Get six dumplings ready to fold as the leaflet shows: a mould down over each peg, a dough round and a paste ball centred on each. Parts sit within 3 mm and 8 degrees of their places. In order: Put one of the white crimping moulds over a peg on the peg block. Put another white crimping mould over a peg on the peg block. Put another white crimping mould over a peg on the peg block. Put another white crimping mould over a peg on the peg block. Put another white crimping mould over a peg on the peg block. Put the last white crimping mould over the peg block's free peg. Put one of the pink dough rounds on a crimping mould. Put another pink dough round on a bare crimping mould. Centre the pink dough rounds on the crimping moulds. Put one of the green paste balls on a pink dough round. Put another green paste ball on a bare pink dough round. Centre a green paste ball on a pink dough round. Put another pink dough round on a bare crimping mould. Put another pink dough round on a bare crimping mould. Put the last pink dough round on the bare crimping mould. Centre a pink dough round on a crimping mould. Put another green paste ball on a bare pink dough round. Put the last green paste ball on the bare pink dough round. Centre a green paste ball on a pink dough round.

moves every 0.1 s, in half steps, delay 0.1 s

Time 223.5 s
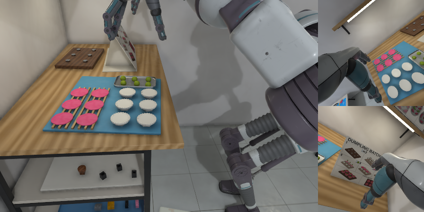C533 R485552576500600499400500504119t521486652i530630654m506630655e616493622 L487541405500600499600500496119t522514652i530370654m506370654e560537312

hold
E491502
E469505
E438511
E404517
E376522
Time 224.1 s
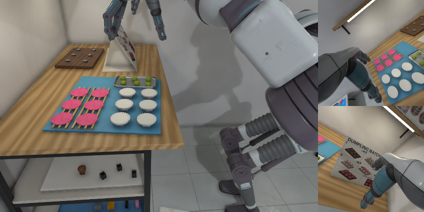C533 R485552576500600499400500504119t521486652i530630654m506630655e616493622 L487541405500600499600500496119t522514652i530370654m506370654e560537312

E358525
E352526
E359525
E377522
E406517
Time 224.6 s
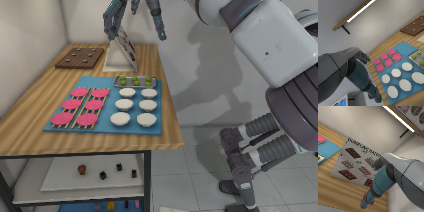C533 R485552576500600499400500504119t521486652i530630654m506630655e616493622 L487541405500600499600500496119t522514652i530370654m506370654e560537312

E442510
hold
hold
hold
hold
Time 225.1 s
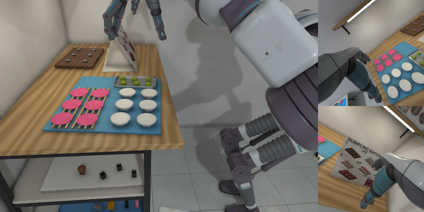C533 R485552576500600499400500504119t521486652i530630654m506630655e616493622 L487541405500600499600500496119t522514652i530370654m506370654e560537312

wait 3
R500496500 L500502500
R500488500e498500506 Le504494498
R500480500e499496509 Le508488495
R502474501e500486507 L500500500e510482495
R503470499e501478503 L500504500e510482495
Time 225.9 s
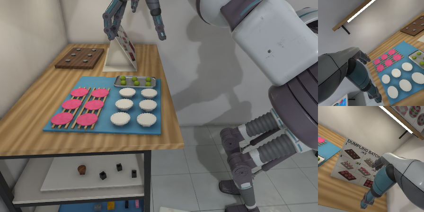C533 R485549576500600499400500504119t521486652i530630654m506630655e616492623 L487541405500600499600500496119t522514652i530370654m506370654e561536311

R500462500e502472501 Le513478494
R498460499e500470500 Le513478494
R500460500e500468500 Le512478493
R500462500e502466501 Le510478495
R500464500e502466501 L500498500e513474494
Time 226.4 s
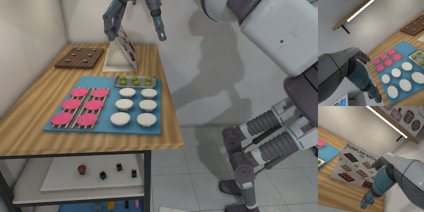C533 R485540576500600499400500504119t521486652i530630654m506630655e616485624 L488541405501600499600499496119t522514652i530370654m506370654e564530310

R500468500e500466500 Le513474494
R500472500e499470502 L500500500e510478495
R498478499e499478502 Le508482495
R497488501e499488502 L498498499
hold
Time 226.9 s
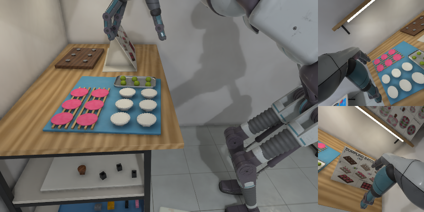C533 R485531575500600499400500504119t521486652i530630654m506630655e616477624 L488541405500600499600500496119t522514652i530370654m506370654e567524309

hold
hold
hold
R514512497499498497500
R527530496500496493500
R541548495498492489500
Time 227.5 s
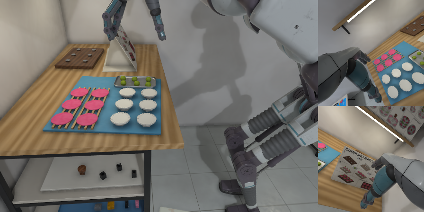C533 R485531576500600499400500504119t521486652i530630654m506630655e616477624 L487541405500600500600500496119t522514652i530370654m506370654e568523309

R552562493497490486500
R565574492496488483500
R569580489497488482500
R570582491496486481500
R569584489496486481500 L500500500
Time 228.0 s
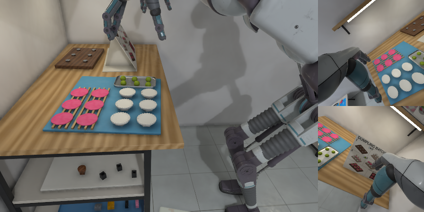C533 R501549573514599498401513494119t521486652i530630654m506630655e621490631 L487541405500600500600500496119t522514652i530370654m506370654e568523309

R569586489497488479500
R568584491497488479500
R562576492497488482500
R555568492498490484500e510582514
R553568491498490484500e514526504
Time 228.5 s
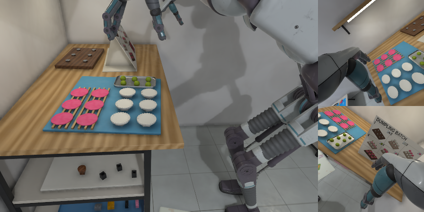C533 R520571571530595498406529482119t521486652i530630654m506630655e626513637 L487541405500600500600500496119t522514652i530370654m506370654e568523309

R560576491497488482500e521470497
R568582491497488482500e519458493
R567588488496486481500e509480497
R565588492496486481500
R565590492496488481500
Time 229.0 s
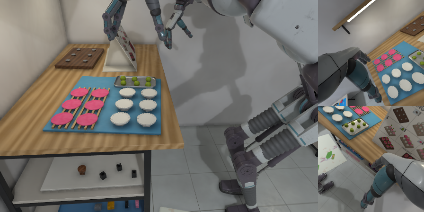C533 R537592568545589500414543471119t521486652i530630654m506630655e630512637 L488541405500600500600500496119t522514652i530370654m506370654e568523309

R563590491497488482500
R564592489497486482500
R565590487496486481500
R564590489496488481500
R561592490497488482500
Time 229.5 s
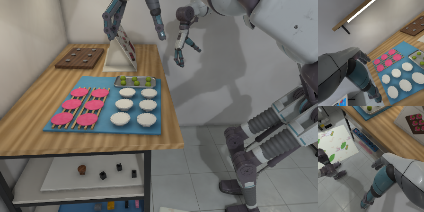C533 R555616566560580504428556460119t521486652i530630654m506630655e628518638 L487541405500600500600500496119t522514652i530370654m506370654e568523309

R561592490497486482500
R563592491497486482500
R563592491497486482500
R561592490497486482500
R560594489497486482500
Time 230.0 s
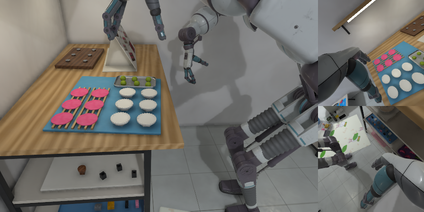C533 R573640563572568510444566450119t521486652i530630654m506630655e627538638 L487541405500600500600500496119t522514652i530370654m506370654e568523309

R559596490497486482500
R560594491496486483500
R561594490496486483500
R560596489497486482500
R559596490497486482500
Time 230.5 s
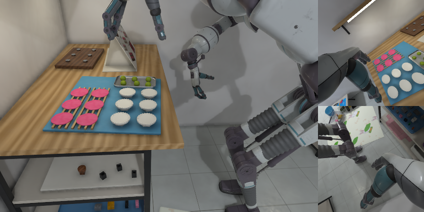C533 R590665561581556517463572442119t521486652i530630654m506630655e630564634 L487541405500600500600500496119t522514652i530370654m506370654e568523309

R559596490497486482500
R559596490499486483500
R557598489498486484500
R557598489496486483500e503574459
R559598490496486483500
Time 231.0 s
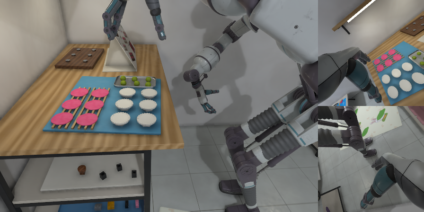C533 R605688559587542526482576437119t521486652i530630654m506630655e633589625 L487541405500600500600500496119t522514652i530370654m506370654e568523309

R556598491496486483500
R556598491496486483500
R554600490496486483500
R556600491496486483500
R556600491498486484500
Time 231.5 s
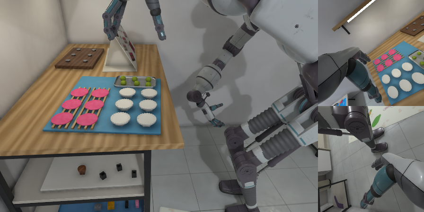C533 R622717557589526536505574433119t521486652i530630654m506630655e633609611 L487541405500600500600500496119t522514652i530370654m506370654e568523309

R554600490498486484500
R554600490496486483500
R554600490496486483500
R553600491496486483500
R551600490497486486500
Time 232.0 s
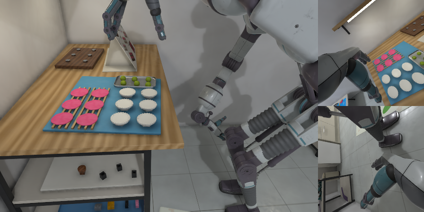C533 R637743555588511546526570433119t521486652i530630654m506630655e630629590 L487541405500600499600500496119t522514652i530370654m506370654e568523309

R549596491496486488500
R540582493497488491500
R533566493498490492500
R525550495497492493500
R515534495497494498500
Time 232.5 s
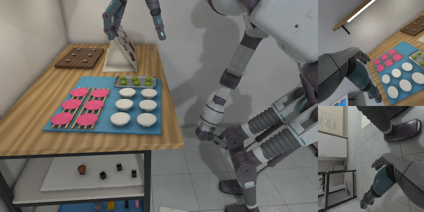C533 R649765554584500555542563435119t521486652i530630654m506630655e620645557 L487541405500600499600500496119t522514652i530370654m506370654e568523309

R506520499499496502500
R502508501
hold
hold
hold
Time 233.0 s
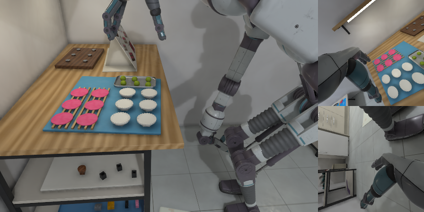C533 R651770554582499557545562436119t521486652i530630654m506630655e616648545 L487541405500600500600500496119t522514652i530370654m506370654e568523309

B501498500
B504494500
B506490500
B509486500
B511483500
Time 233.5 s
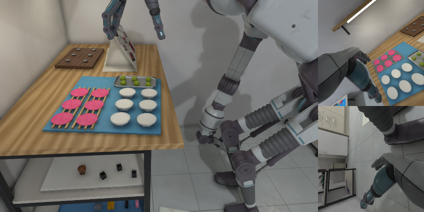C533 R649770556582500557545562436119t521486652i530630654m506630655e615648548 L486541407500600500600500496119t522514652i530370654m506370654e567523311

B513480500
B515476499
B517473499
B518470499
B520468500
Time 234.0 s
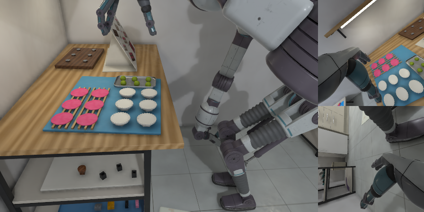C533 R644770566582499557545562436119t521486652i530630654m506630655e608648560 L480541418500600500600500495119t522514652i530370654m506370654e559523323

B522466500
B523465500
B523463499
B524461499
B525461499
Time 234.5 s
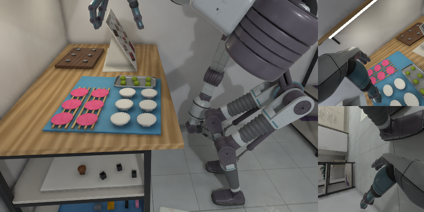C533 R633770584582500557545562436119t521486652i530630654m506630655e598648579 L469541436500600500600500495119t522514652i530370654m506370654e548523342

B525461500
B524461500
B524461499
B524462499
B523464499
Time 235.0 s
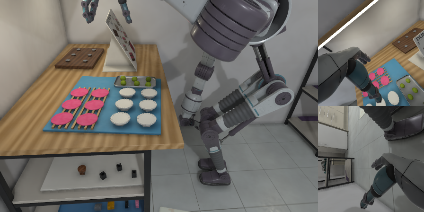C533 R621770606582499557545562436119t521486652i530630654m506630655e586648600 L457541458500600500600500495119t522514652i530370654m506370654e536523363

B522465500
B521467500
B519469500
B517472499
B516475499
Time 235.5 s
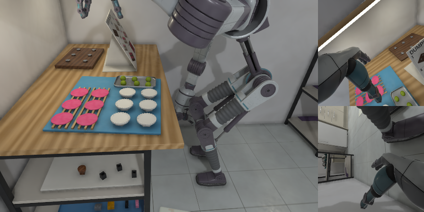C533 R609770627582500557545562436119t521486652i530630654m506630655e575648619 L445541480500600499600500495119t522514652i530370654m506370654e525523382

B514478500
B512482500
B509485500
B507489500
B505492500
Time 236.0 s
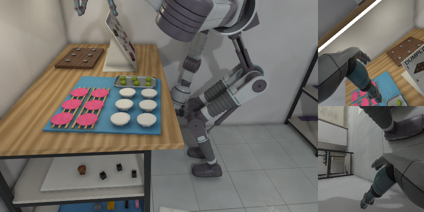C533 R603770638583499556544562436119t521486652i530630654m506630655e568648631 L438541492500600499600500495119t522514652i530370654m506370654e518523394

hold
hold
hold
hold
hold
